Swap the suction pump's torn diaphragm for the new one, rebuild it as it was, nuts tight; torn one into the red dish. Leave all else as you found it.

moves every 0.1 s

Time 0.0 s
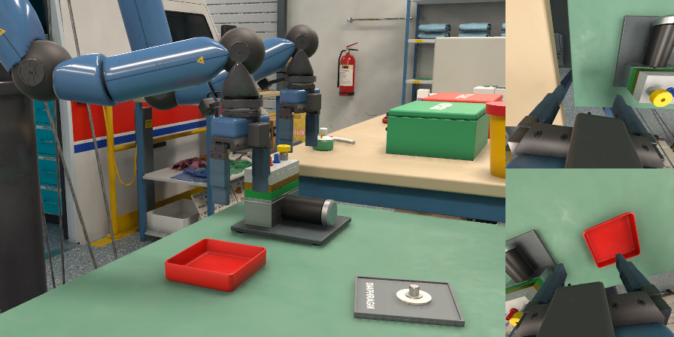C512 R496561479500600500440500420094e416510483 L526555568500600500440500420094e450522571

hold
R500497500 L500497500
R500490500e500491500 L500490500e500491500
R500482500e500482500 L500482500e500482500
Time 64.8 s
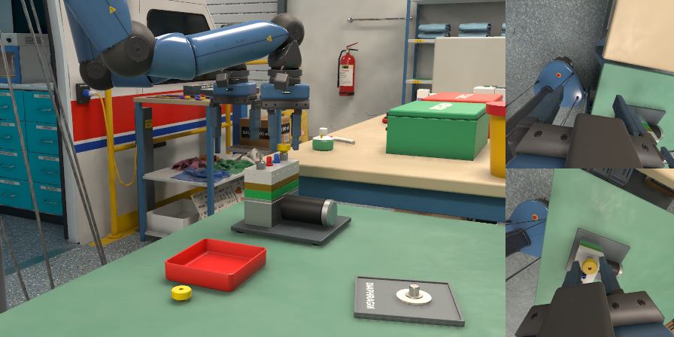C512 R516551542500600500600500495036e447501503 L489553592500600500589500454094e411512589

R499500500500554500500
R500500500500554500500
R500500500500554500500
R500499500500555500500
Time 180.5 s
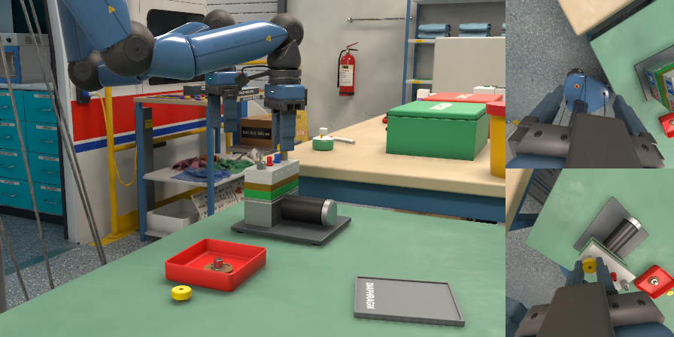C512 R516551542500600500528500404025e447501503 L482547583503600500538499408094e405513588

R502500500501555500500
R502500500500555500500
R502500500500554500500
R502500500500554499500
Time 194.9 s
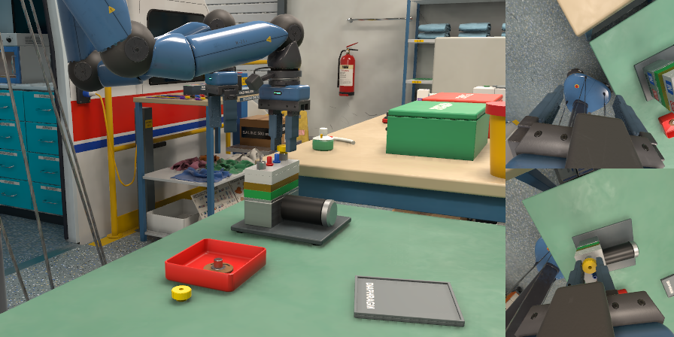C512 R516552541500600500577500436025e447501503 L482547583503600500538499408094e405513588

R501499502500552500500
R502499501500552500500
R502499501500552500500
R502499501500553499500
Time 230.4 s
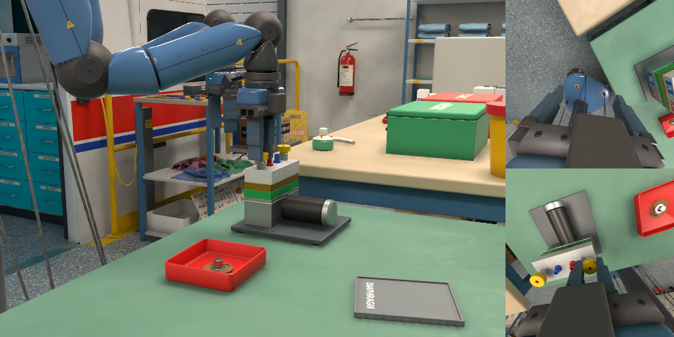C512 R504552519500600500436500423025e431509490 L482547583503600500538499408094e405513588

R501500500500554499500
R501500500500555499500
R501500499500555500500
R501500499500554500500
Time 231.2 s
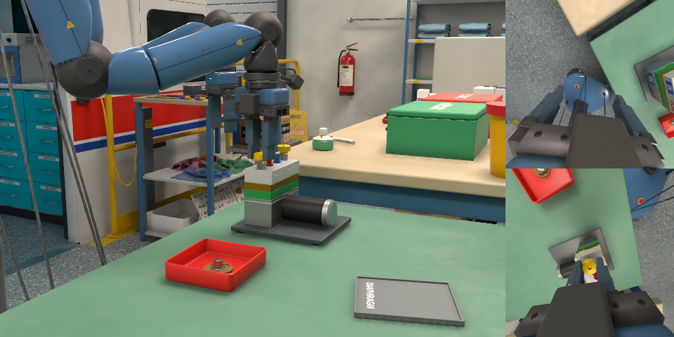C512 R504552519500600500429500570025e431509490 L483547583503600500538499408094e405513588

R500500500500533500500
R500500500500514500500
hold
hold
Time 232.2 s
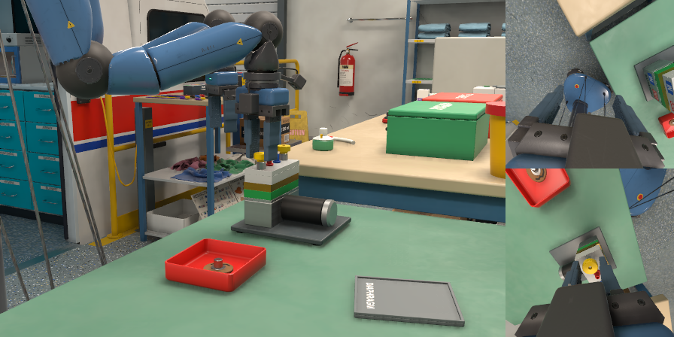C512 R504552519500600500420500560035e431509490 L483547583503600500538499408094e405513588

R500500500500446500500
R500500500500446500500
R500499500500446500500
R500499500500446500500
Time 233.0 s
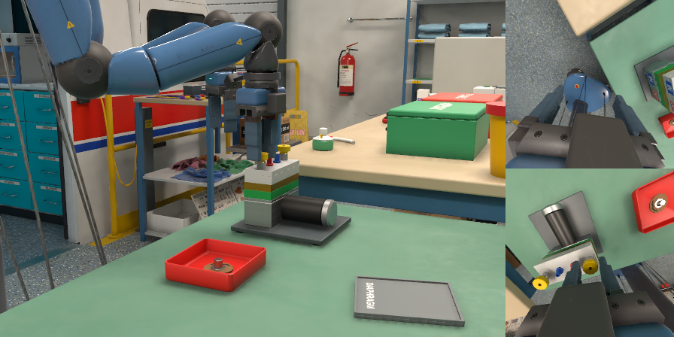C512 R504552519500600500447500415035e431509490 L483547583503600500538499408094e405513588

R500500499500446500500
R500499499500446500500
R500500500500446500500
R500500500500445500500
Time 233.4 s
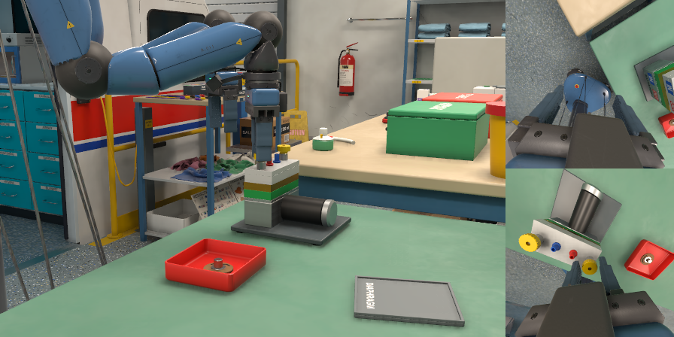C512 R504552518500600500527500404035e431509490 L483547583503600500538499408094e405513588

R500500500500445500500
R500499500500446500500
R500499500500446500500
R500500500500446500500
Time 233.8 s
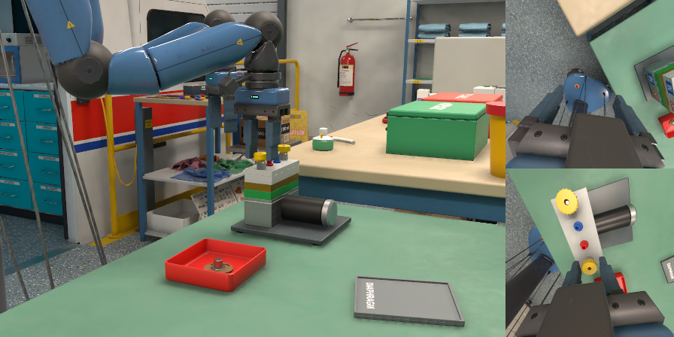C512 R505552518500600500589500455035e431509490 L483547583503600500538499408094e405513588

R499500500500446500500
R499500500500446499500
R500500500500449499480
R500500500500467500500
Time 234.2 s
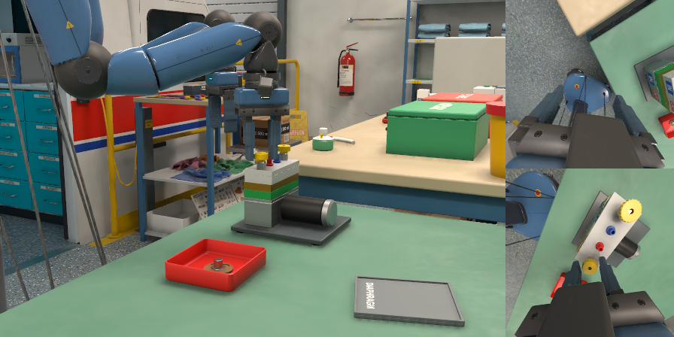C512 R504552518500600500594499534035e431509490 L483547583503600500538499408094e405513588

R500499500500487500500
R500499500500497500500
hold
hold
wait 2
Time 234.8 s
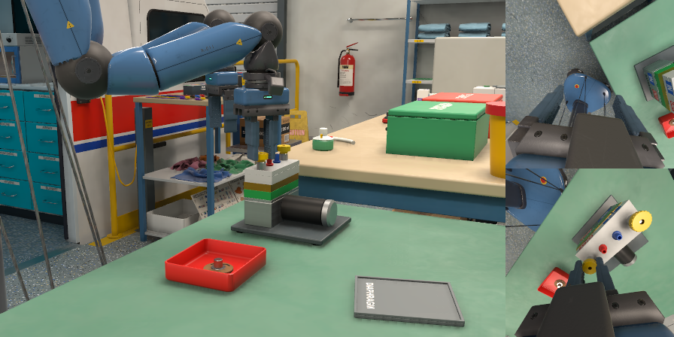C512 R504552518500600500589500545025e431509490 L483547583503600500538499408094e405513588

R500500500500522500500
R500500500500545500500
R500500500500553500500
R500500500500553500500
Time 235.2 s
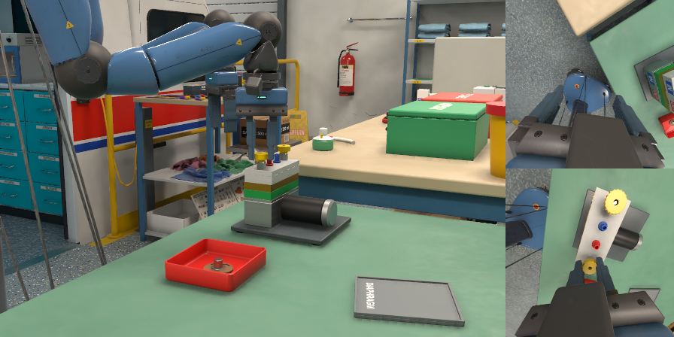C512 R504552518500600500600500492025e431509490 L483547583503600500538499408094e405513588

R501500500500553500500
R501500500500554500500
R501500500500554500500
R501500500500553500500
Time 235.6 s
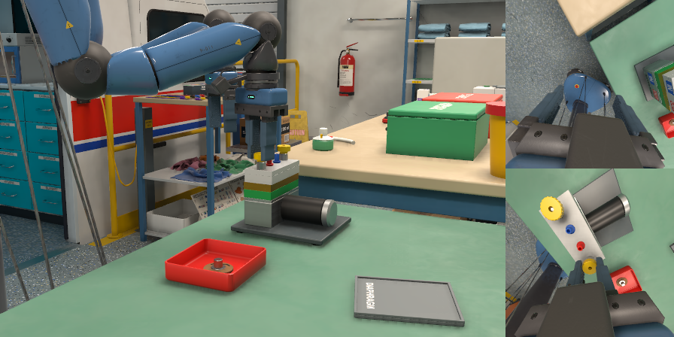C512 R504552518500600500563500422025e431509490 L482547583503600500538499408094e405513588

R501500500500553500500
R501500500500554500500
R501500500501554500500
R501500500501553500500
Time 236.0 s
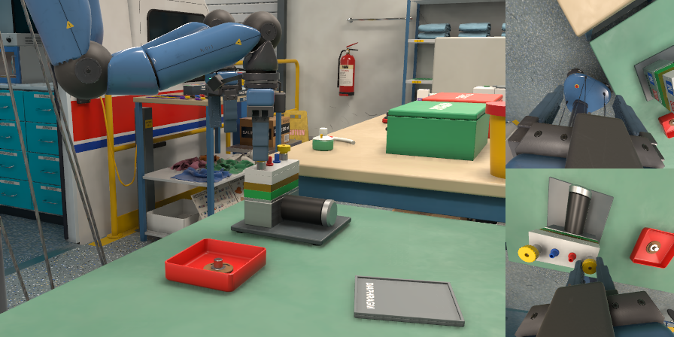C512 R504552519500600500486500401025e431509490 L482547583503600500538499408094e405513588

R501500500501553500500
R501500500501553500500
R501500500501553500500
R501500500500554500500
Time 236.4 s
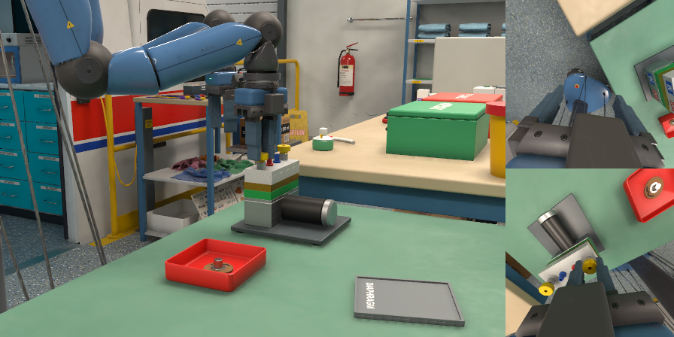C512 R504552519500600500419500442025e431509490 L483547583503600500538499408094e405513588

R501500500500554500500
R501500500500555500500
R501500500500555500500
R501500500500553500500
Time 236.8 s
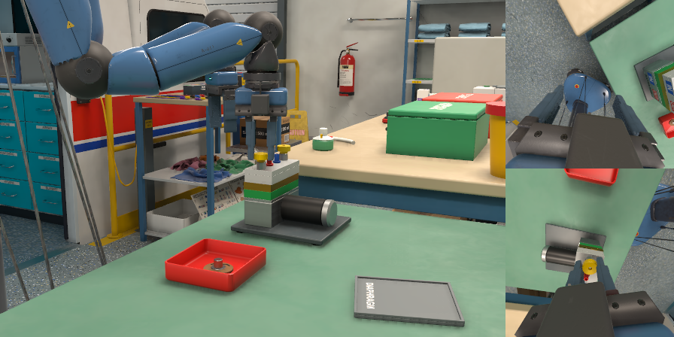C512 R504552518500600500402500518026e431509490 L482547583503600500538499408094e405513588

R501500500500540499500
R501500500500526499500
R501500500500521500500
R500500500500493500500
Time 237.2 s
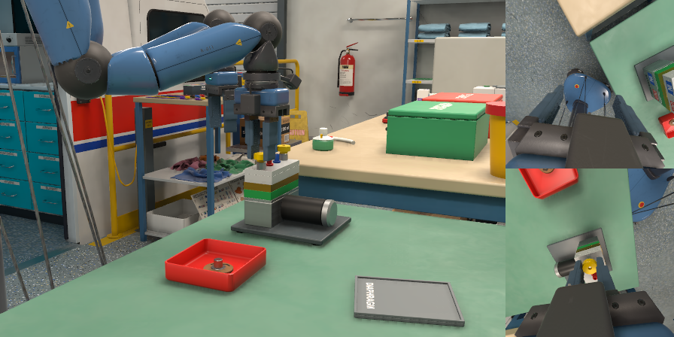C512 R504552519500600501420500560026e431509490 L482547583503600500538499408094e405513588

hold
hold
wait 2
R500500499500499500511
hold
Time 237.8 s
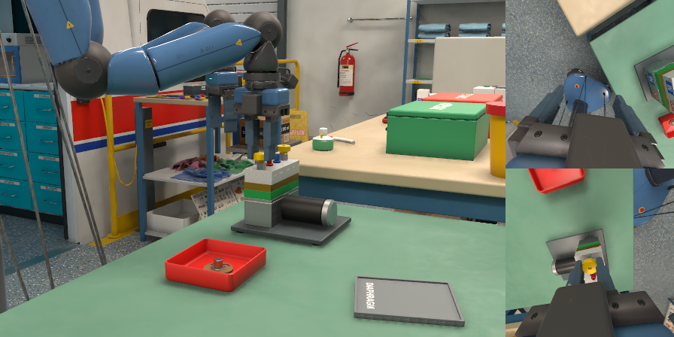C512 R504552519500600501413500550025e431509490 L483547583503600500538499408094e405513588

hold
hold
hold
hold
hold
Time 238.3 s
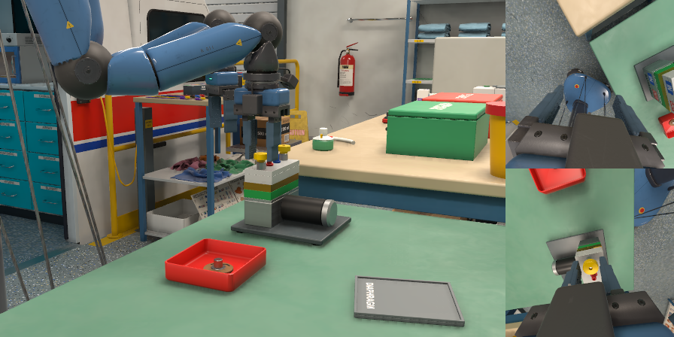C512 R504552518500600501413500549036e431509490 L483547583503600500538499408094e405513588

hold
R499500500500487500500
R500500500500473500500
R500499500500469500500
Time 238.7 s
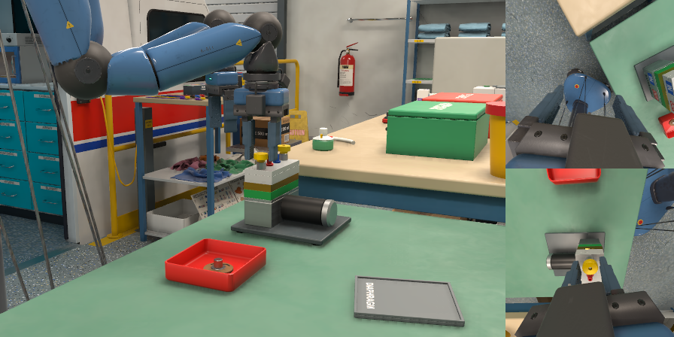C512 R504552519500600501403500525036e431509490 L483547583503600500538499408094e405513588

R500499500500472500480
R500500500500481500500
R500500500500491500500
R500500500500497500500
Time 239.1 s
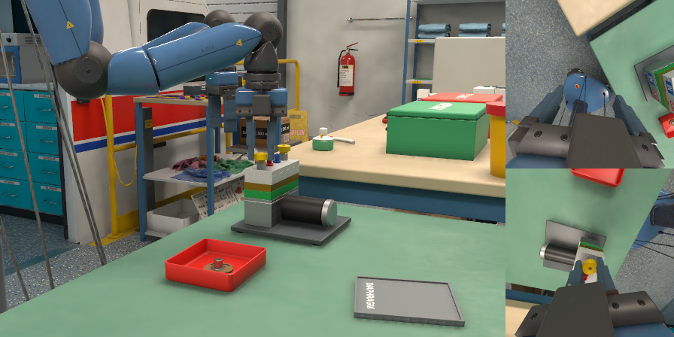C512 R504552519500600501400500501025e431509490 L483547583503600500538499408094e405513588

hold
hold
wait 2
R500500499500515500500
R500500499500530500500
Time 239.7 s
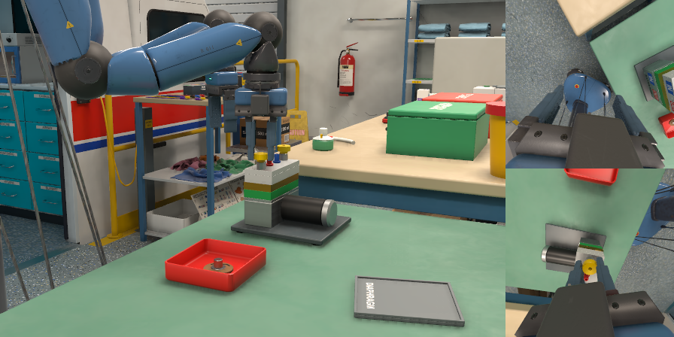C512 R504552518500600501401500515026e431509490 L483547583503600500538499408094e405513588

R500500500500537500500
R500499500500535500500
R501499500500522500500
R501500500500510500514
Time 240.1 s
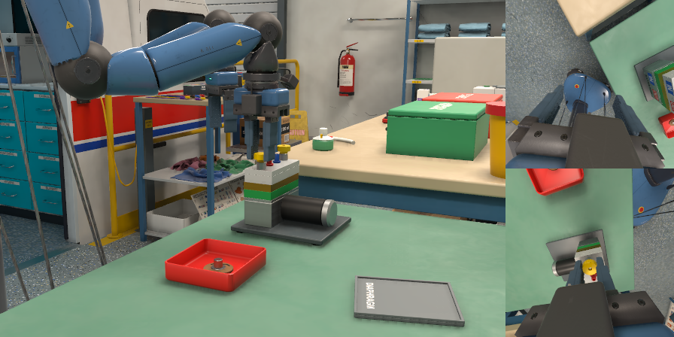C512 R504552518500600501414500552025e431509490 L483547583503600500538499408094e405513588

R501500500500505500500
R501500500500505500500
hold
R500500500
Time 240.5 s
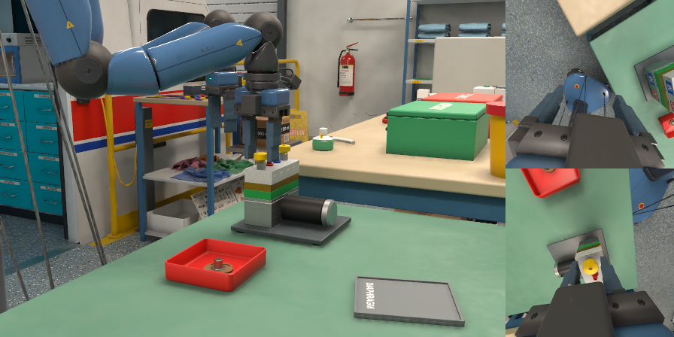C512 R505552518500600501417500556040e431509490 L483547583503600500538499408094e405513588

hold
hold
hold
hold
hold
